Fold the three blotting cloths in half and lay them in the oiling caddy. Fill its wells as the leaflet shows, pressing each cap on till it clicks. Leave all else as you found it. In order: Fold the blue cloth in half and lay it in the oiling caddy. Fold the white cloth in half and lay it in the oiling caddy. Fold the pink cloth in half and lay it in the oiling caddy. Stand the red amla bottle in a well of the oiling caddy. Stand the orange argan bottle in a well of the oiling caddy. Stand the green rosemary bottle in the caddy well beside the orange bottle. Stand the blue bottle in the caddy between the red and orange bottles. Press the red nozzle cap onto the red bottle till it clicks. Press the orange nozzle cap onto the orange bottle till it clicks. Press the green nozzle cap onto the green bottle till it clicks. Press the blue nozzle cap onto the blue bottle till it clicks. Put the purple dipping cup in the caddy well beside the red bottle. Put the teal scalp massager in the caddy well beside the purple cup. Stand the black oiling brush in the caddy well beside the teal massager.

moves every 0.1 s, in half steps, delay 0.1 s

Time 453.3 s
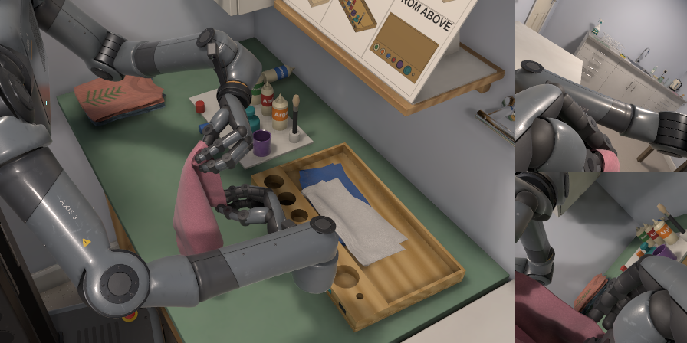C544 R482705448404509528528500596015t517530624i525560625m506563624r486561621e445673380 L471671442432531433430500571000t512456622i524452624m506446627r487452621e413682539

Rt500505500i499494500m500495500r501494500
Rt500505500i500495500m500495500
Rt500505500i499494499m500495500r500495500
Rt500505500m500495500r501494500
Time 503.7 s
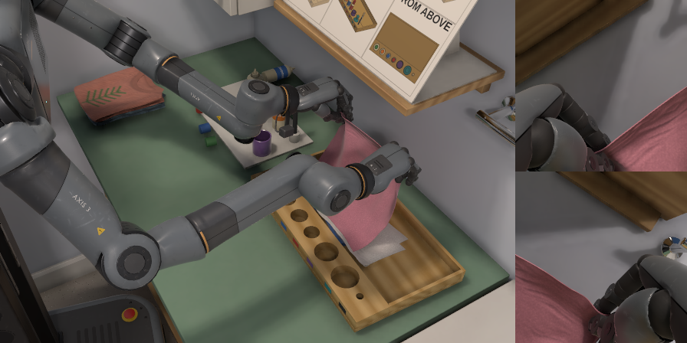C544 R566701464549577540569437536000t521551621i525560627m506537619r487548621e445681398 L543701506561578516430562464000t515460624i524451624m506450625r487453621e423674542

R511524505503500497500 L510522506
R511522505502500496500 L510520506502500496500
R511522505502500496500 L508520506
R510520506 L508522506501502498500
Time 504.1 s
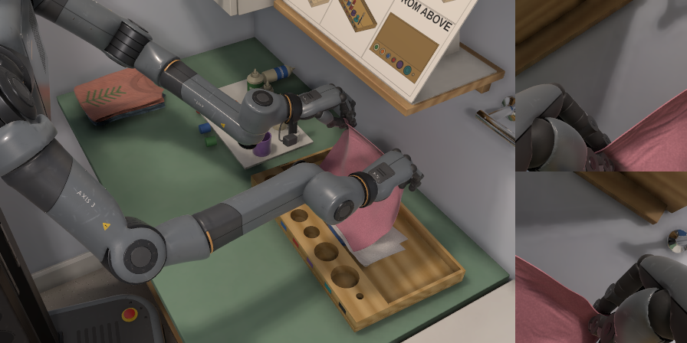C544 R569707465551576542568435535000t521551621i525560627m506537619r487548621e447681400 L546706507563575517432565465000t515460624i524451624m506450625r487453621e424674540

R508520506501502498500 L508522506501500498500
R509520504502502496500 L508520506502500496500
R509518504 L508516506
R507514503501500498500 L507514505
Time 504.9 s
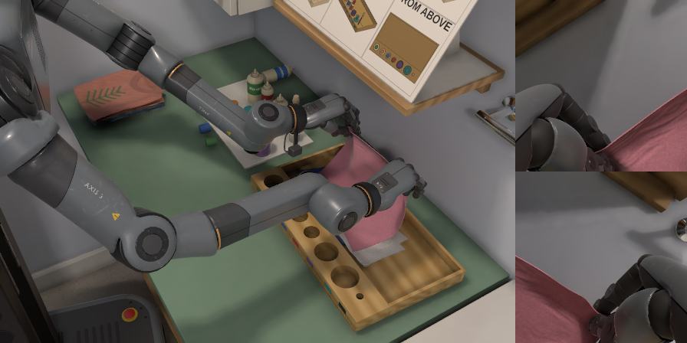C544 R572713466553574542566433534000t521551621i525560627m506537618r487548621e450679404 L549713509565574517434567466000t514460624i524451624m506450625r487453621e426673536

hold
hold
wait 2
R499502497 L498502499499500502500
R497506497499500502500 L496506498
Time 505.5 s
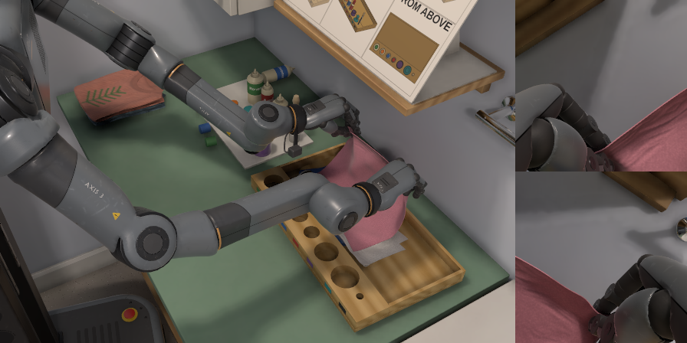C544 R572713467553574542566433534000t521551621i525560627m506537618r487548621e450679404 L549713509566574518434567466000t514460624i524451624m506450625r487453621e426673536

R494512498498500504500 L493512497498500504500
R493514497498500506500 L491516496498500506500
R490516494497500507500 L489516495497500507500
R488518493494500508500 L486520492494500508500
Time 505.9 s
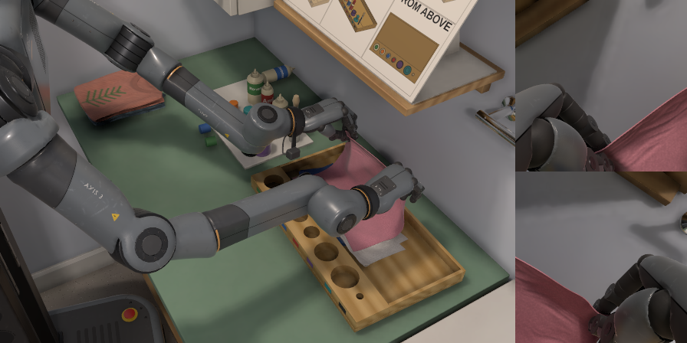C544 R571716466551576542568435534000t521551621i525560627m506537619r487548621e450679404 L548716508563576517432564465000t514460624i524451624m506450625r487453621e425674536

R486522492494500508500 L484522491494500508500
R486520492496500509500 L486522492496500509500
R486520492496500509500 L485520494497500507500
R485518494495500507500 L483520493495500507500
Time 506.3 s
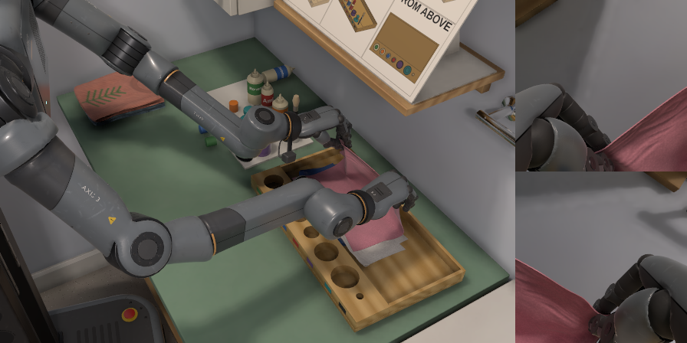C544 R567721464545581539573442537000t521551621i525560627m506537619r487548621e449680402 L544721506557581514427558463000t515460624i524451624m506450625r487453621e424675535

R483518493495500507500 L482520492497500507500e495504502
R482520491497500507500 L482518491497500507500
R482518491498500506500 L482516491497500507500
R482518491498500506500 L480518490498500506500
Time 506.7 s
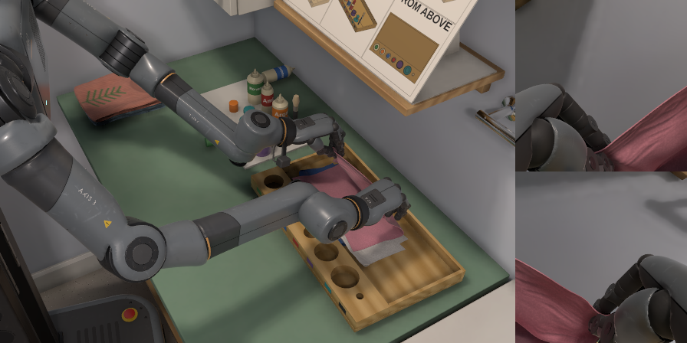C544 R564725462541584536575446538000t521551620i525560627m506537619r487548621e446681401 L541725505553584512425553462000t515459624i524451624m506450625r487453621e422677535

R482518491497500507500 L480518490496500505500
R480516490497500507500 L480518490495500507500
R480514490496500505500 L480516490497500507500
R481516488496500505500 L479516489498500506500
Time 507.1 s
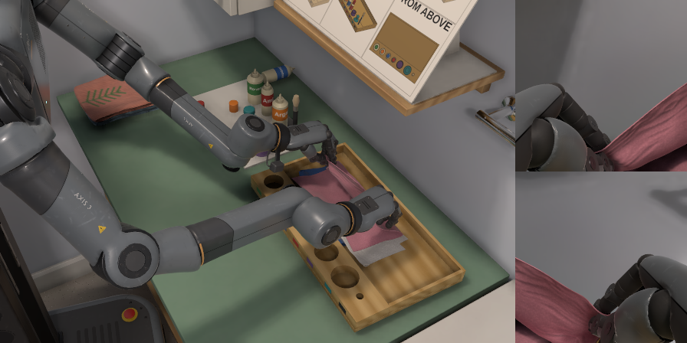C544 R560729460537586535578451540000t521551620i525560627m506538619r487548621e444682399 L536729502549586509422549460000t514459624i524451624m506450625r487453621e419679535

R482514491498500506500 L479514489498500506500
R480516490498500506500 L479514489
R480516490498500506500 L478514491498500504500
R480512490498500504500 L479514489496500505500
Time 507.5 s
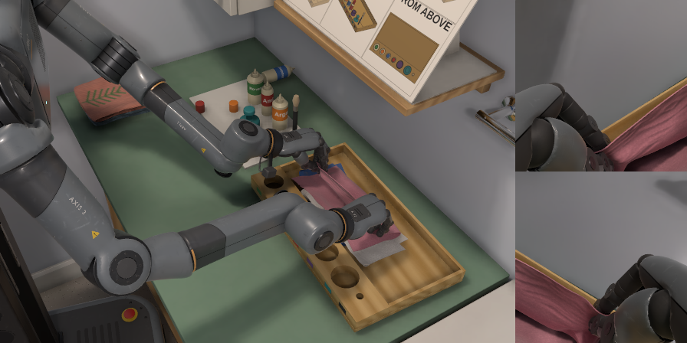C544 R555733458533589533580455541000t521551620i525560627m506538619r487548621e441683396 L531733500546589508420545460000t514459624i524451624m506450625r487453621e417681535

R479512489498500504500 L479514489
R480512490498500504500 L479512489498500504500
R482510491 L480510490
R484510491499500502500 L483508493499498502500
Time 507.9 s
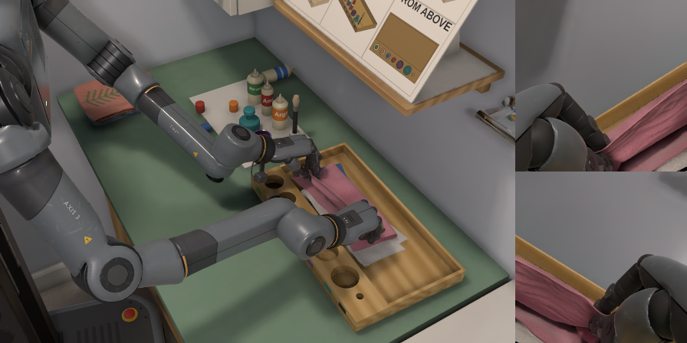C544 R550736455531590532581458541000t521551620i525560627m506538619r487548621e437685394 L526736497543590506419542459000t514459624i524451624m506450625r487453621e414682535

R490506494 L487506495
R493504495 L493504497499500502500
R496502498 L496502498
L498500499
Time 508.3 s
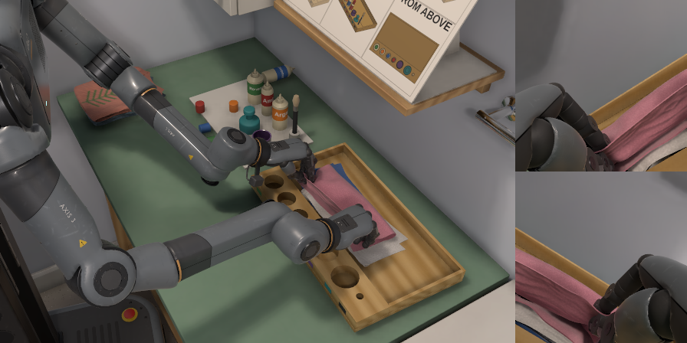C544 R548737454530590531581458541000t521551620i525560627m506538619r487548621e435685393 L524737496542590506419541458000t514459624i524451624m506450625r487453621e412684534

hold
L500500500
R500498500497500501500t501524485i497469487m500501501 Lt508463480i498522489r500499500
R502498501t499514492i498476491m500508503r500505500 L502498501t506474487i499513493m500505496r500495500
R504496502t497493500i499492496m500520505r499513501 L503496503t503496496i500496499m500492499r499490500
R504498502t496477503i501505498m500525506r498517500 L503496503t502512500i501485501m500485500r498482500
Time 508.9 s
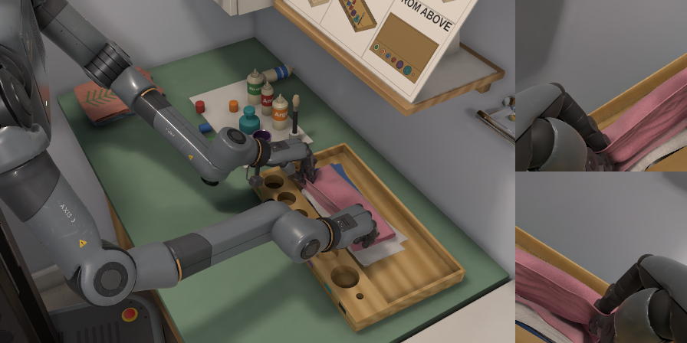C544 R548737454530590531581459542000t521551620i525561627m506538619r487548621e435685393 L524737496542591506419541458000t515459624i524451625m506450625r487452621e412684534

R504498502t496474503i501510498m500523505r499512500 L504496502t502516501i502483501m500486500r499486500e506496507
R504496502t495472504i501508498m500521505r499509499 L504496502t502518501i502483499m500487500r499489500
R504494502t498488501i500505499m500511501 L504494502t501508500i501493499m500495500
R504494502t499498501i500500499m500505501 L504494502t500502500i500499499
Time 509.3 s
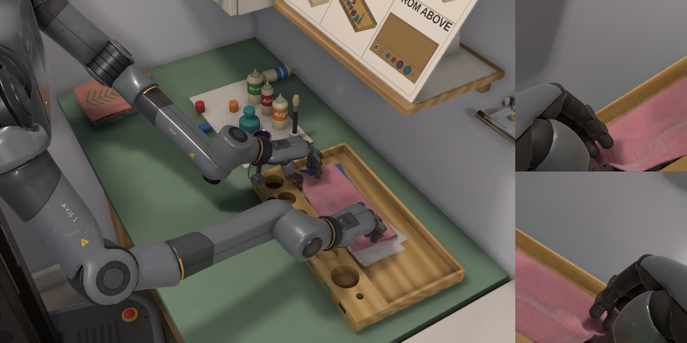C544 R549736455530590531581459542022t517527623i525568625m506563624r486564621e436685393 L525736497542590506419541458022t517472624i525434625m506434624r486435621e413683535

R504494502t500503500i500499500m500501500 L504492502
R504490502i500499500m500499500 L504490502t500499500
R503486503 L503488503t500499500
R503482503m500499500 L503482503
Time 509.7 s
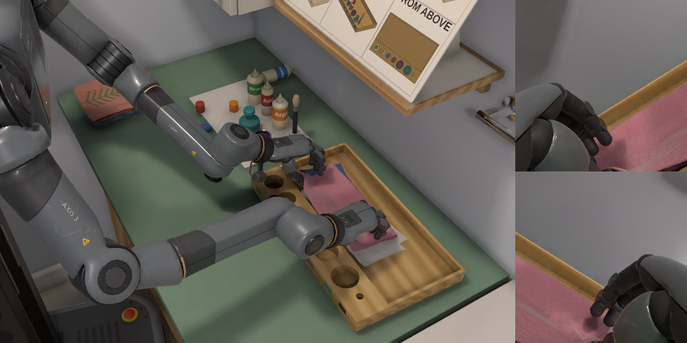C544 R550735455530591530581459542026t516525624i525568624m506568625r486567621e437685393 L525735497542591506419541458025t517474624i525433624m506433624r486433621e413683535

R502478501 L502478501
R502472501 L500474500
R500470500 L500470500
R498466499 L498466499
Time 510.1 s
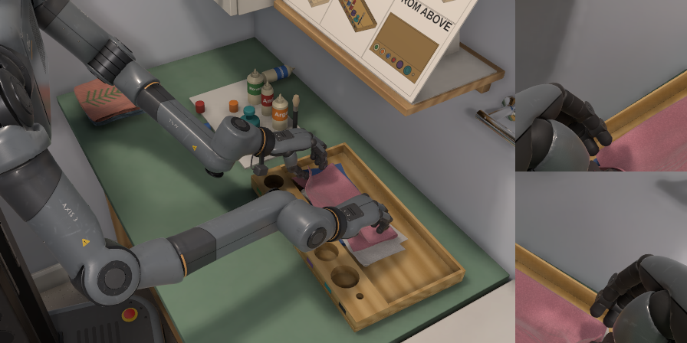C544 R550730455530590530581459542025t517526624i525568624m506567625r486567621e437684392 L526730497542591506419541458025t517474623i525433624m506433624r486433621e413682537

R496462498 L497464497
R493462497 L495462496
R492464494 L493462497e499496513
R492466494 L491464496
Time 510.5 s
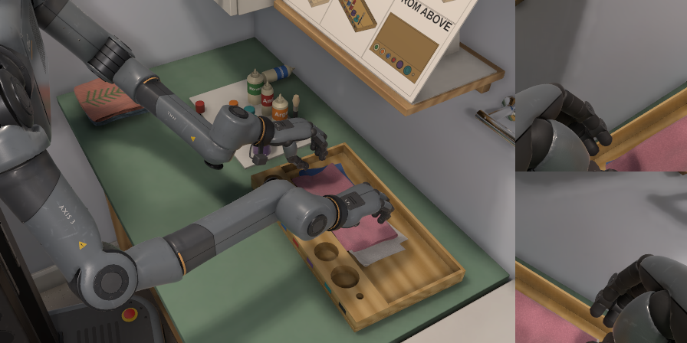C544 R550722455530590530581459542025t517526624i525568624m506567625r486567621e436684390 L525722497542591506419541458025t517474623i525433624m506433624r486432621e413682538

R491468496 L490468494
R491474496 L492476494
R493480497 L493482497
R494490498 L494490498
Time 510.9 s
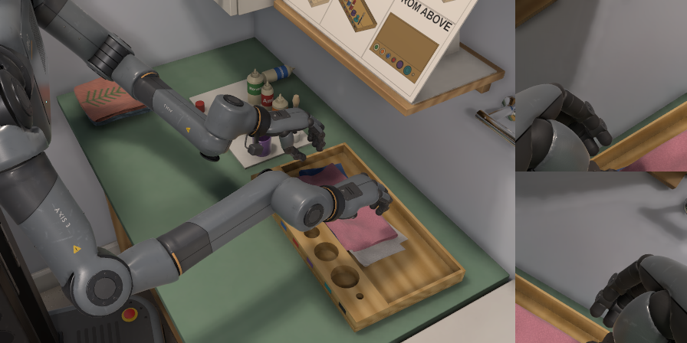C544 R547715454530590530581459542025t517526624i525568624m506567625r486567621e435683387 L523715496542591506419541458025t517474623i525433624m506433624r486432621e412682540

hold
hold
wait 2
Li500500501
Lt500504501i500494502m500498501r500501499
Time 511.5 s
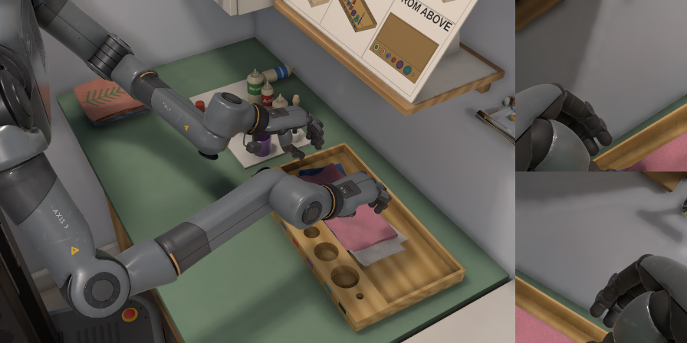C544 R547714454530591530581459542025t517526624i525568624m506567625r486567621e434683386 L523714496542591506419541458025t517474623i525433624m506433624r486432621e412682540

Lt499516502i502482503m500488502r501512493
Lt500529501i503470501m500474503r502523477
Lt500531499i503469498m500470501r501526458
Lt501525496m500472498r500514458
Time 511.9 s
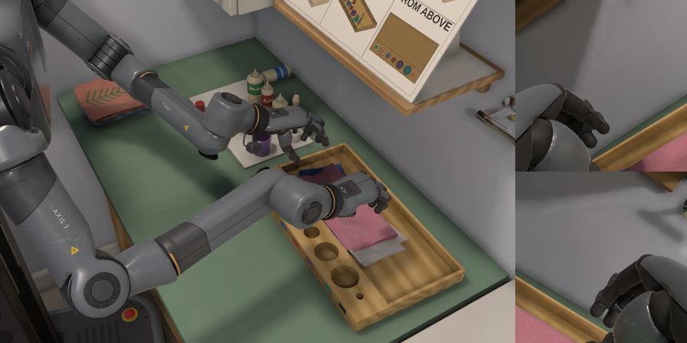C544 R547714454530591530581459542025t517526624i525568624m506567625r486567621e435683386 L523714496542591506419541458065t517494626i528409627m506415627r487451607e412682540

Li501490497m500483497
Lt500506498r500501489
Lr500501494
hold
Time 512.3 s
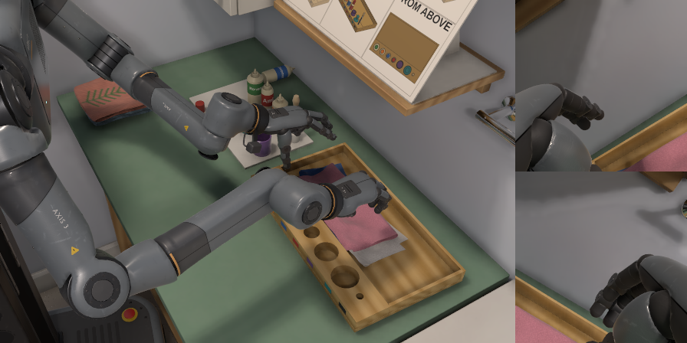C544 R547714454530590530581459542025t517526624i525568624m506567625r486567621e435683386 L523714496542591506419541458096t517512622i529395624m506394625r487459571e412682540

hold
hold
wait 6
R499498493503498503500t500497500i500503500m500503500r500504500 L497498503t500491502i500503501m500503500
R495496485504496506500t500491500i501509500m500509500r499509500 L492496508t500485502i499508501m500508500
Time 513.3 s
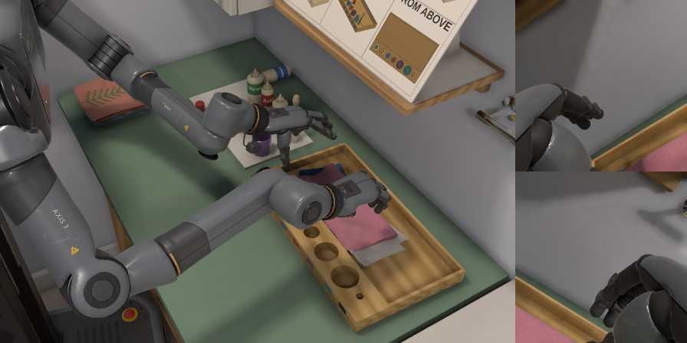C544 R547714454530590530581459542025t517526624i525568624m506567625r486567621e435683386 L523714496542591506419541458096t517513622i529394624m506393625r487460567e412682540

R490494476505494509500t500488500i501512500m500512500r499512500 L488496514500502500500t500483501i499511501m500512500
R486494471507492514500m500510500 L483494519502502501500t500487500i499512500m500512500
R483492463510490517500 L480492522502502501500t500495500i499511500m500512500
R482492456509488519500e508456445 L478492528502502501500t500495500i499510500m500512500
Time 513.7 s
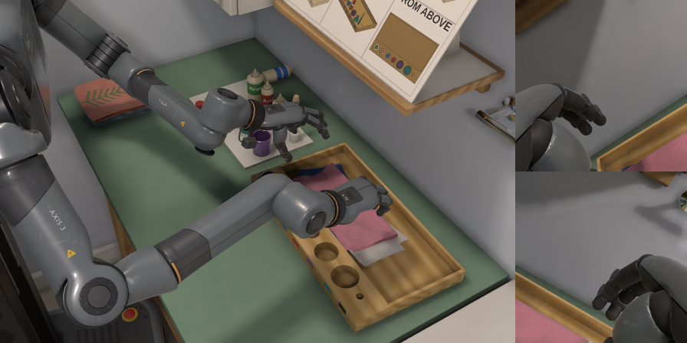C544 R545713449522591536582463544046t516516624i526578625m506578625r485578621e436679379 L520713498542591506418541459074t517496624i528406625m506404625r487460567e410683543

R479492450511486520500e508454449 L477492529502502501500t500488500i500504500m500504500r500499498
R479490450511486520500 L475492529502502501500t500497500m500501500r500500499
R480490453511486520500 L475492529502502501500t500498500i500501500m500501500e478494532
R480490453511486520500 L475492529502504501500t500504500i500502500m500503500
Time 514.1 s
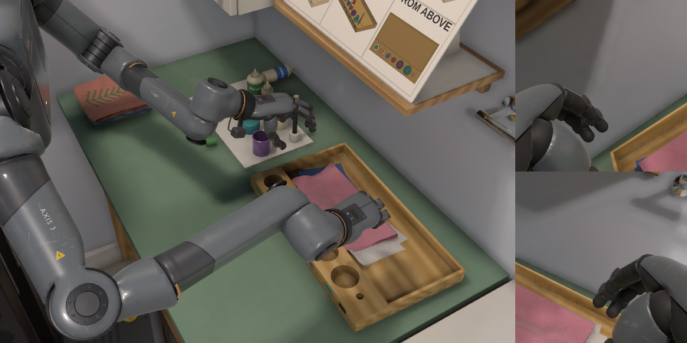C544 R540711441507590543582470548050t516514624i527580624m506580625r484580621e437669368 L516711504542591507417541461058t517488624i527414625m506414625r487460566e404683549

R480490453511486522500 L477492529
R480492455511486522500 L477492529502502501500
R480492455513486521500 L476492527
R480492453513486521500 L476492527502502501500
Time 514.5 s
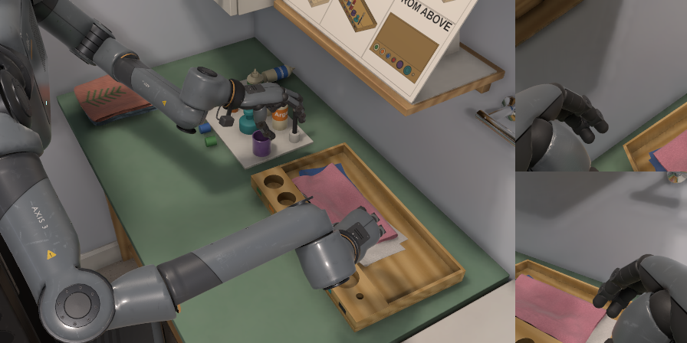C544 R534708430487585552580478556050t516514624i527580624m506580625r484580621e438665364 L510709511541591507416541464058t517490624i527415625m506416625r487460566e398681556

R480492453511486522500 L475492529
R480492455509486521500 L477492529502504501500
R480492455511486520500 L477492529
R481492457511486520500 L477492529502502501500e477486529
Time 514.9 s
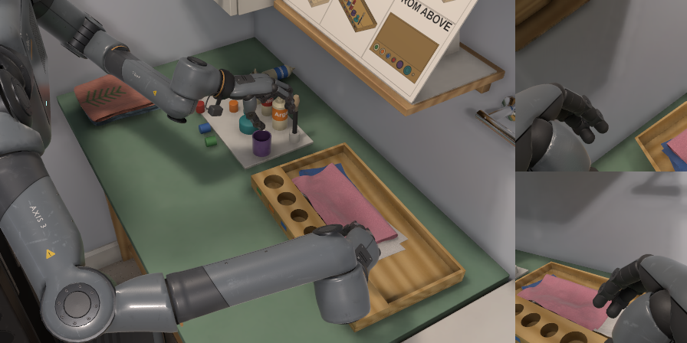C544 R529706420469576557577485562050t516514624i527580624m506580625r484580621e440663364 L504707518541591507415541466058t517490624i527416625m506416625r487460566e392680561

R483492463510488517500 L479494524
R485494468507490514500 L483494519501502503500
R490496476506492511500 L488494514
R493498484503494508500 L491498511
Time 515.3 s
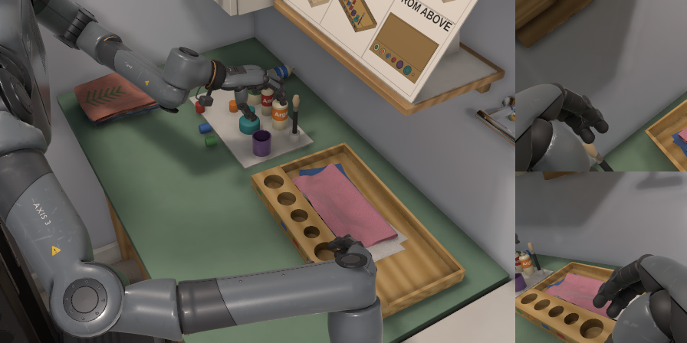C544 R525704412456568559573489567050t516514624i527580624m506580625r484580621e443661365 L500706523541591507415541467058t517490624i527416625m506416625r487460566e387677567

R496500494 L495500507
R499500497
R498500499499500502500
hold
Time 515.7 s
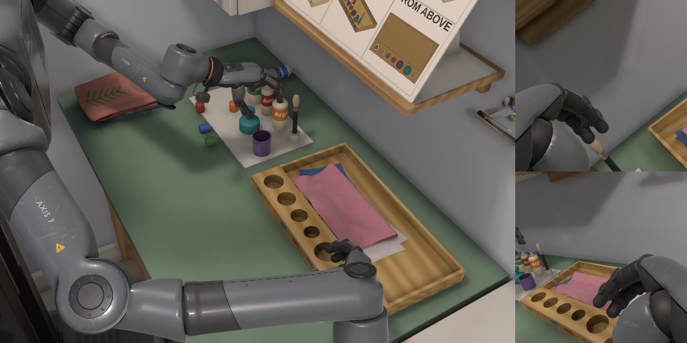C544 R524704409451564559571491570050t516514624i527580624m506580625r484580621e445661366 L499705525540591507414540468058t517490624i527416625m506416625r487460566e386677568

R500500500
hold
L502498505502500501500
L509498521503500503500e495506491
L514500540501500507500e487518479
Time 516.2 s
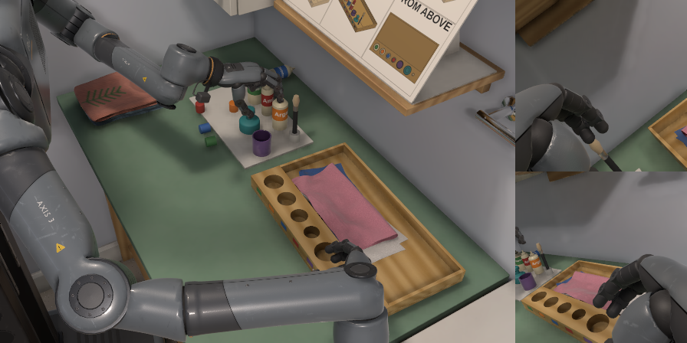C544 R523704409450564559571491570050t516514624i527580624m506580625r484580621e445661366 L499705525540591508414540468058t517490624i527416625m506416625r487460566e386677568

L516504561502500512500e483524473
L514508581501498513500e481528468
L505514597501498513500e477530462
L494520604499498513500e473528461
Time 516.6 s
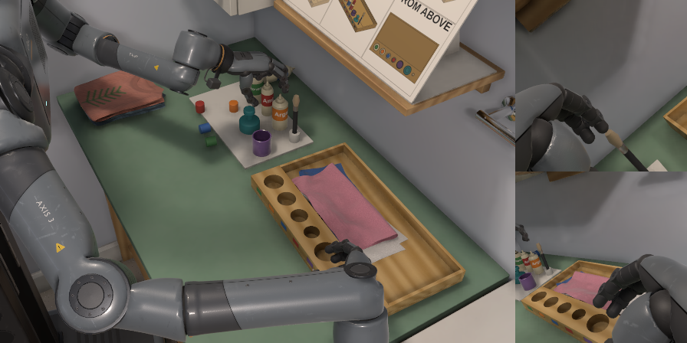C544 R523704409450564559571491570050t516514624i527580624m506580625r484580621e445661366 L502706538533594509411534468058t517491624i527416625m506416625r487460566e383681562

L483526603498498510500e473524461
L475528591499498508500e476520464
L476524568500498506500e483516473
L485516541e490510483
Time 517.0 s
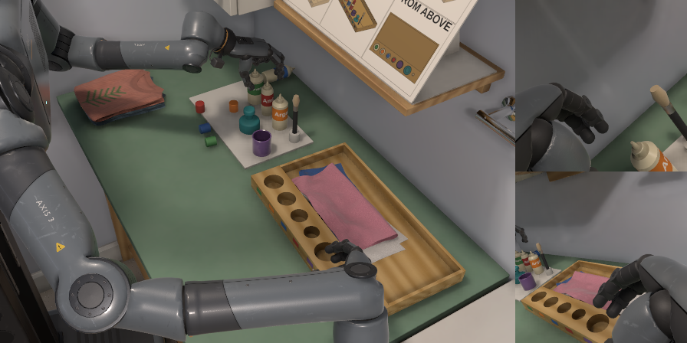C544 R523704409451564559571491570050t516514624i527580624m506580625r484580621e445661366 L499712560524597508409526467058t517491624i527416625m506416625r487460566e377687554

L493506517
hold
hold
hold
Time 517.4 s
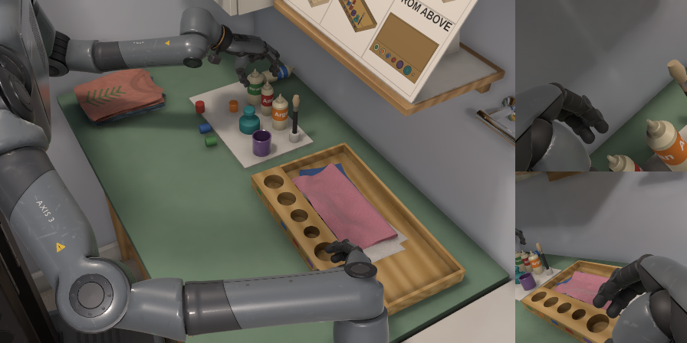C544 R524704409450564559571491570050t516514624i527580624m506580625r484580621e445661366 L497714566523597508409525466058t517491624i527416625m506416625r487460566e375688552

L503502503498500504500t500496500i500504500m500504500
L507504505497500507500t500491500r500500499
L512508507496500509500t500498500i500502500m500502500r500499500
L513512510497498512500t500494500i500503500m500503500
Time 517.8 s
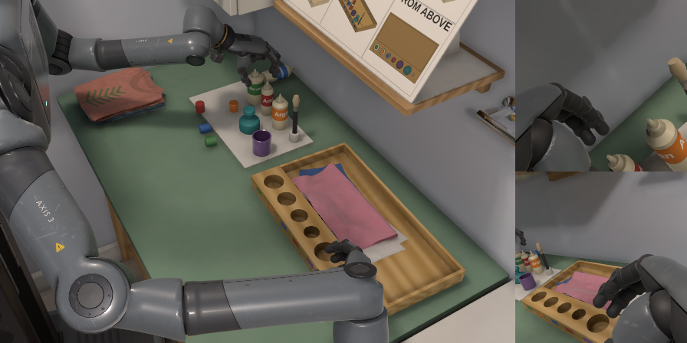C544 R523703409451564559571491570050t516514624i527580624m506580625r484580621e445661366 L497715566520598507408522466052t517487624i527418625m506418625r487460566e377687553

L513516510496498516500t500502500i500501500m500501500r500500501
L513522510493500517500t500501500
L511526509493500517500
L508530506495500513500
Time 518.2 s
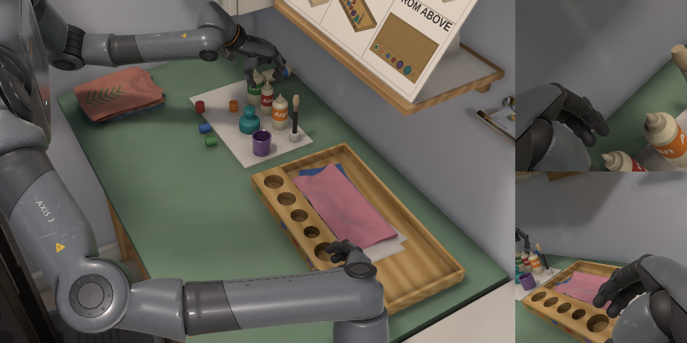C544 R524704409451564559571491570050t516514624i527580624m506580625r484580621e445661366 L500719568508600503407508465049t517486624i527420625m506420625r487460567e384686555

L505532504496500509500
L503534503497500507500
L502530501
L500526500499500502500
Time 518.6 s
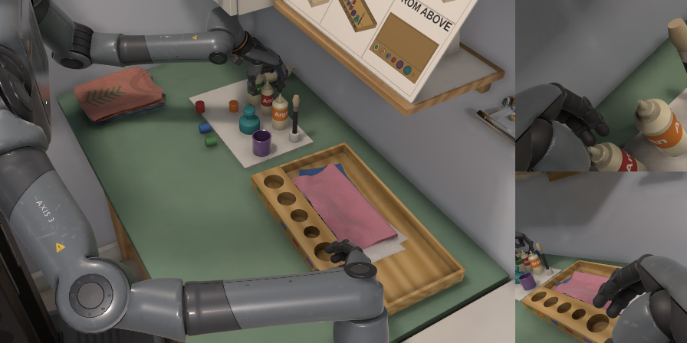C544 R523704409451564559571491570050t516514624i527580624m506580625r484580621e445661366 L501727569500600500406500465050t517486624i527420625m506420625r487460567e389685555

L500520500
L500514500
hold
hold
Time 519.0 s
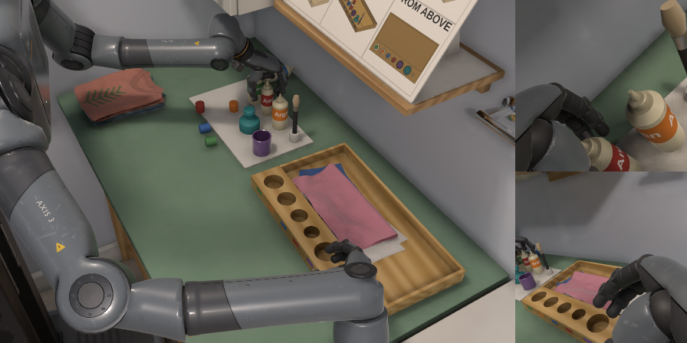C544 R524704409450564559571491570050t516514624i527580624m506580625r484580621e445661366 L501731569500600500406500465050t517486624i527420625m506420625r487460567e389685554

hold
Lt500495500i500505500m500505500
hold
Li500505500m500505500
Lt500496500i499505500m500505500
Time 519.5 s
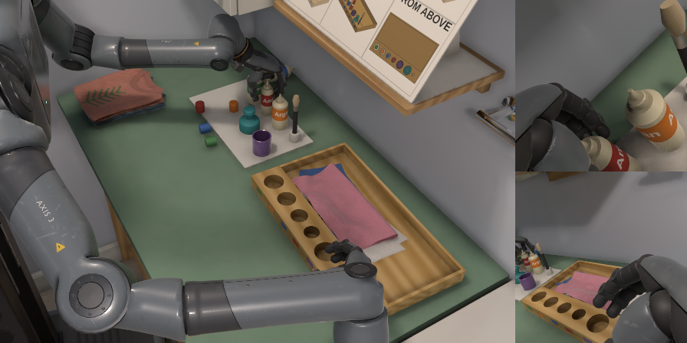C544 R524704409450564559571491570050t516514624i527580624m506580625r484580621e445661366 L501731569500600500406500465042t517482624i526424625m506424625r487460567e389685554

Lt500496500i499505500m500505500
Lt500496500i499505500m500505500
Lt500496500i499506500m500505500
Lt500496500i499506500m500505500
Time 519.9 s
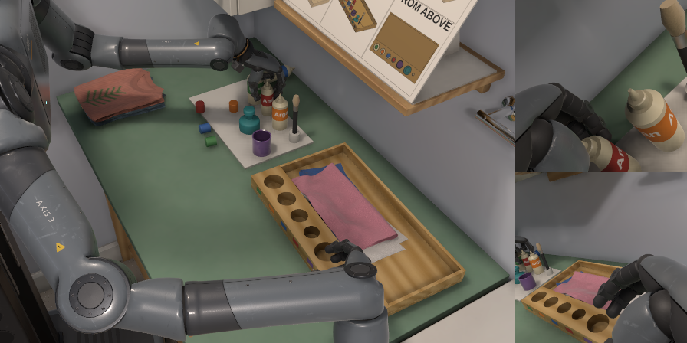C544 R524704409450564559571491570050t516514624i527580624m506580625r484580621e445661366 L501731569500600500406500465032t517478624i526430625m506430625r487460567e389685554

Lt500495500i499506500m500505500
Lt500500499i500501500m500505500
Lt500497499i500503499m500501499
Lt501490498i500505498m500503498r500500498
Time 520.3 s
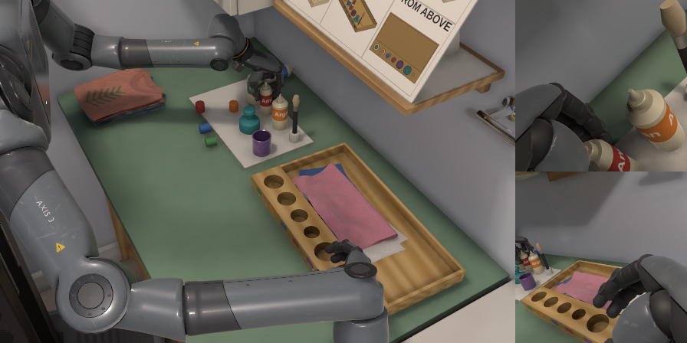C544 R523704409450564559571491570050t516514624i527580624m506580625r484580621e445661366 L501731569500600500406500465027t517478624i525433625m506434625r487460567e389685554

Lt501484497i499507498m500505498r500500497
hold
Li499508498m500506498r500500497
Lt502486497r500500497
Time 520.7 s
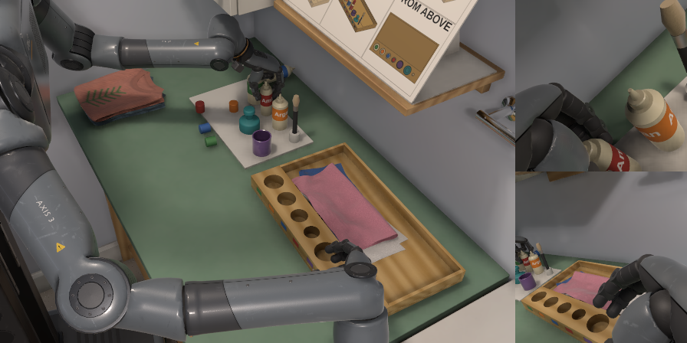C544 R524704409450564559571491570050t516514624i527580624m506580625r484580621e445661366 L501731569500600500406500465025t516475623i525434625m506434625r487460564e389685554

hold
Lt502485497i499509498m500507498r500500497
Lt502485496r500500497
L500494500t502484496m500507497
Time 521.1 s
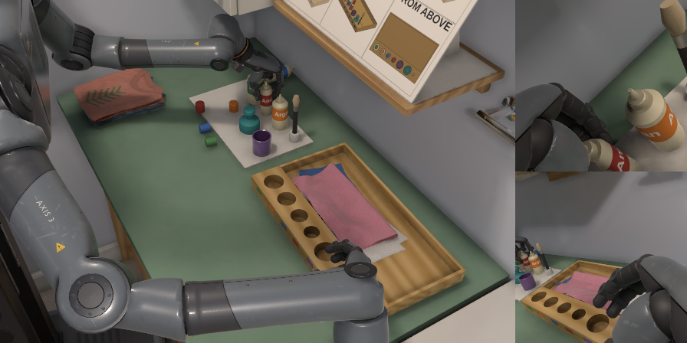C544 R524704409450564559571491570050t516514624i527580624m506580625r484580621e445661366 L501731569500600500406500465024t517475624i525434625m506434625r487460561e389685554

L500484500r500499497
L500474500501500498500
L498464499502500496500
L493458497504500491500r500499499
